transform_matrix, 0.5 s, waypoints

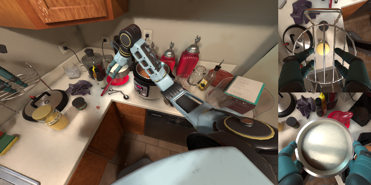R 591 -126 292, 42 20 -88, 43 -90 0, 112, tips 19 -73 125, 19 74 126, -19 67 129, -19 -65 130. L 577 306 353, 8 -11 -99, -82 -57 0, 50, tips 18 32 131, 19 -34 131, -19 -32 131, -19 31 131. Base. Head -25 49. Camera 127 -36 617, 59 -27 -76, -42 -91 0
right matrix: 0.796 0.433 0.423 0.591 0.382 -0.901 0.204 -0.126 0.470 -0.001 -0.883 0.292; gripper: 0.112; thumb: 0.019 -0.073 0.125; index: 0.019 0.074 0.126; middle: -0.019 0.067 0.129; ring: -0.019 -0.065 0.130
left matrix: 0.563 -0.822 0.079 0.577 -0.815 -0.569 -0.112 0.306 0.137 -0.002 -0.991 0.353; gripper: 0.050; thumb: 0.018 0.032 0.131; index: 0.019 -0.034 0.131; middle: -0.019 -0.032 0.131; ring: -0.019 0.031 0.131
base: 0.000 0.000 0.000
head: -0.433 0.859

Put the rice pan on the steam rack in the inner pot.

right matrix: 0.795 0.433 0.424 0.590 0.384 -0.901 0.200 -0.120 0.469 0.004 -0.883 0.294; thumb: 0.018 -0.051 0.132; index: 0.021 0.034 0.134; middle: -0.017 0.025 0.134; ring: -0.017 -0.021 0.134
left matrix: 0.563 -0.822 0.081 0.577 -0.814 -0.569 -0.115 0.312 0.141 -0.001 -0.990 0.352; gripper: 0.035; thumb: 0.018 0.027 0.131; index: 0.019 -0.026 0.130; middle: -0.019 -0.026 0.130; ring: -0.019 0.024 0.130
base: -0.001 -0.012 -0.081
